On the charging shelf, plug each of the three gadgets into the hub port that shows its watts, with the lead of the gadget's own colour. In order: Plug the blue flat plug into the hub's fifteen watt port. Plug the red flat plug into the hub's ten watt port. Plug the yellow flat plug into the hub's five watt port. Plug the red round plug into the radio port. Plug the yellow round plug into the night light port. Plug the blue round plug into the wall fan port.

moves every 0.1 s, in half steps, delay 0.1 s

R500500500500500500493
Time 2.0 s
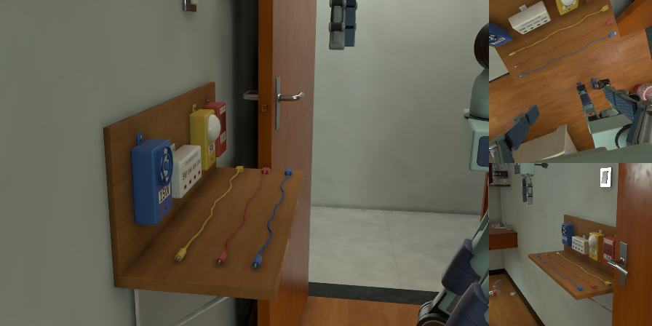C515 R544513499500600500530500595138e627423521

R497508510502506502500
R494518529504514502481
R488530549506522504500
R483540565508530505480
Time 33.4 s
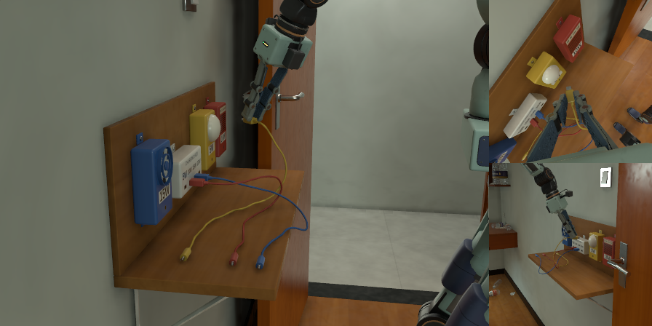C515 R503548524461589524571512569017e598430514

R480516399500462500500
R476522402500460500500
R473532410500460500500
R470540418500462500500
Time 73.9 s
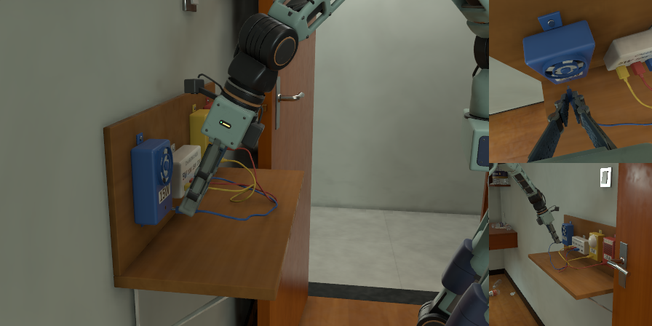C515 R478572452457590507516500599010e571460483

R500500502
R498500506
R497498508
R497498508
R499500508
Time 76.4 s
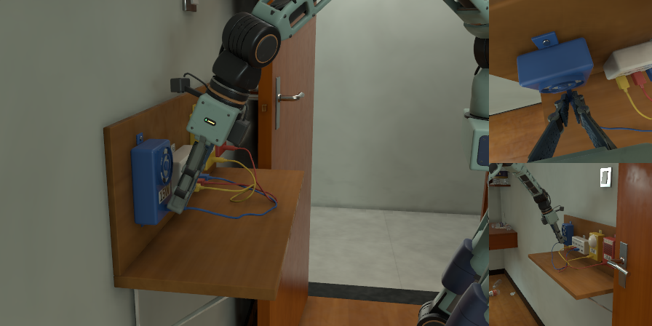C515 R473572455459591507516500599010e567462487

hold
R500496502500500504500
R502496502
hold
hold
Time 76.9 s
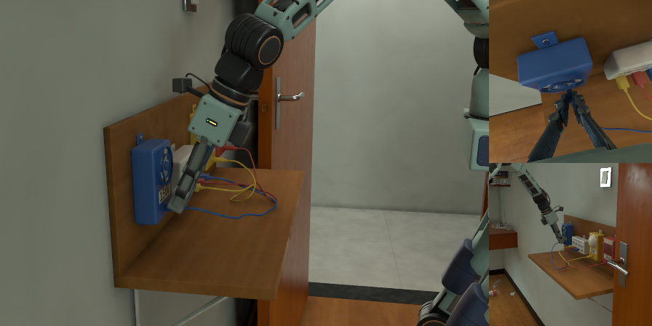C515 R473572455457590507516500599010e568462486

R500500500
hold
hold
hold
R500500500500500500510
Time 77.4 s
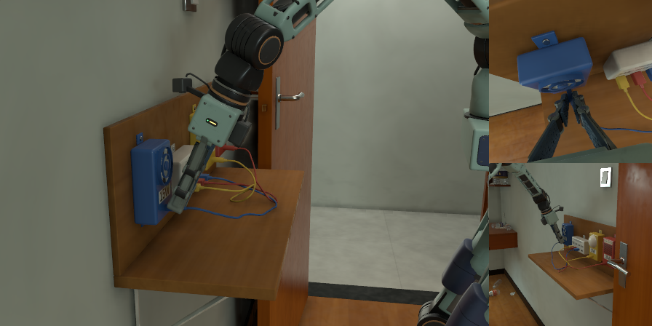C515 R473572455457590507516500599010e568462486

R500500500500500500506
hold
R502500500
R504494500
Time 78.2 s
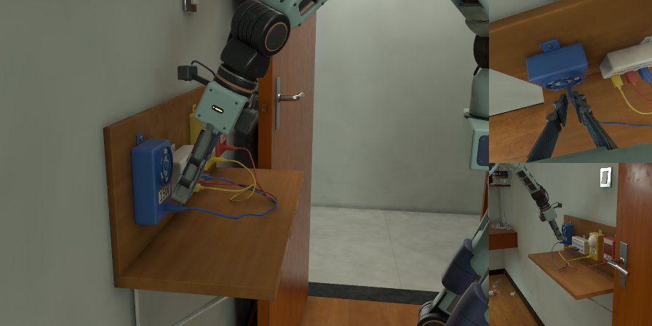C515 R476566455457590507516500599018e571458487

R567424489
R577428488502500500524
R583434486
R581444486500500498524
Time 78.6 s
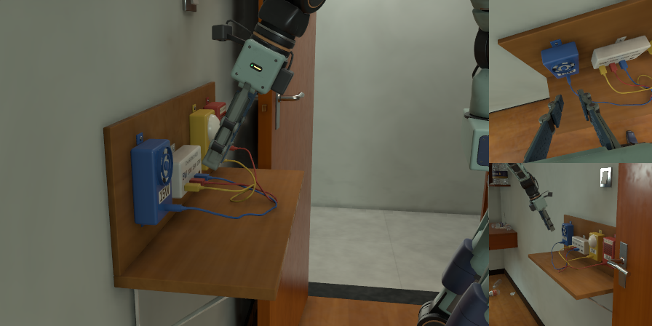C515 R493548452456590507516500599048e588442490

R563458489
R540474493
R518490497
hold
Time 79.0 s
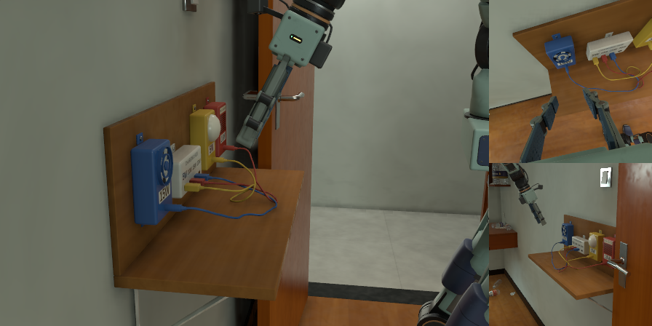C515 R503542450457590507516500599060e595437492

hold
hold
hold
hold
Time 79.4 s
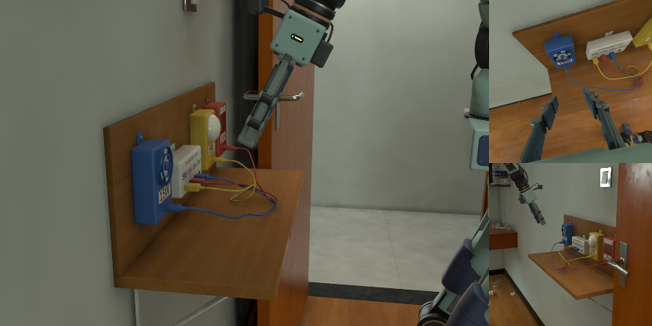C515 R503542450457590507516500599060e595437492

hold
hold
hold
hold
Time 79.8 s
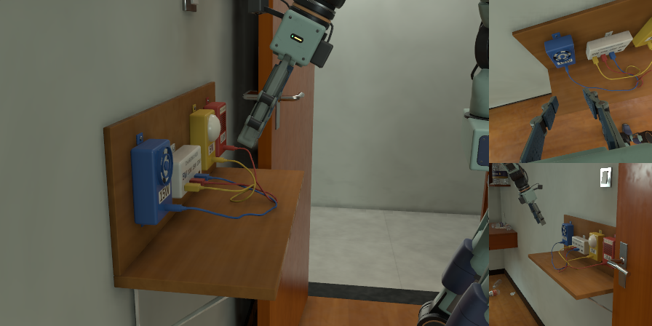C515 R503542450457590507516500599060e595437492

hold
hold
hold
hold
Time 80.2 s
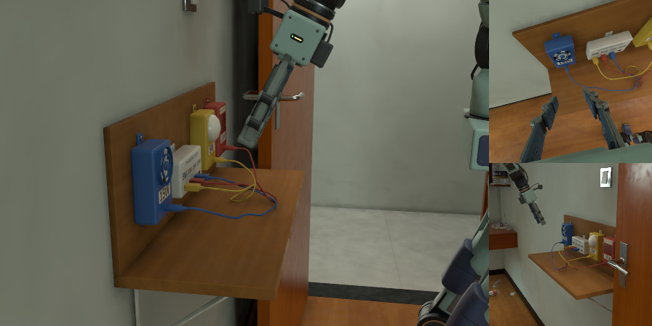C515 R503542450457590507516500599060e595437492

done
